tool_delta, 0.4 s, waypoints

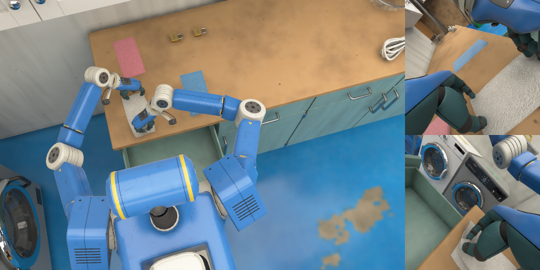R -237 1433 549, -1 100 0, -93 -1 -37, 1, tips 15 34 123, 17 56 125, 7 44 64. L -287 1424 698, -1 100 -1, -95 -1 -32, 28, tips 14 -17 124, 16 -77 126, 7 -44 74. Base. Camera 2302, 0 94 34, 100 0 0

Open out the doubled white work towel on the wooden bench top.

R500500500500500500499t501504499i500496499m500500500 L503497507500500500498t501499500i500501500m500500499 B500500500
